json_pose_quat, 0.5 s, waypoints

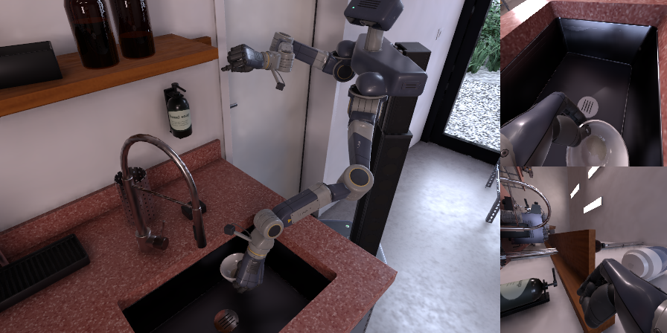R 572 168 1343, 96 7 -27, 13 75 65, 0, tips 21 44 80, 18 47 124, 6 44 74, -10 40 66, -22 39 60. L 512 650 830, 38 -34 -86, -6 -94 35, 0, tips 14 -39 124, 17 -52 124, 5 -51 124, -12 -46 121, -27 -50 109. Camera 418 1282 1705, 5 -82 -57, -100 -5 -2
{"right": {"position": [0.572, 0.168, 1.343], "rotation": [0.556, 0.263, 0.751, 0.241], "gripper": 0.000, "thumb": [0.021, 0.044, 0.080], "index": [0.018, 0.047, 0.124], "middle": [0.006, 0.044, 0.074], "ring": [-0.010, 0.040, 0.066], "little": [-0.022, 0.039, 0.060]}, "left": {"position": [0.512, 0.650, 0.830], "rotation": [0.180, 0.964, 0.005, 0.194], "gripper": 0.000, "thumb": [0.014, -0.039, 0.124], "index": [0.017, -0.052, 0.124], "middle": [0.005, -0.051, 0.124], "ring": [-0.012, -0.046, 0.121], "little": [-0.027, -0.050, 0.109]}}

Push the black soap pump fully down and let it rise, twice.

{"right": {"position": [0.572, 0.168, 1.342], "index": [0.017, 0.048, 0.125]}, "left": {"position": [0.514, 0.648, 0.762], "rotation": [0.176, 0.965, 0.012, 0.194], "thumb": [0.014, -0.071, 0.108], "index": [0.020, -0.038, 0.118], "middle": [0.005, -0.039, 0.116], "ring": [-0.013, -0.045, 0.121], "little": [-0.027, -0.051, 0.109]}}
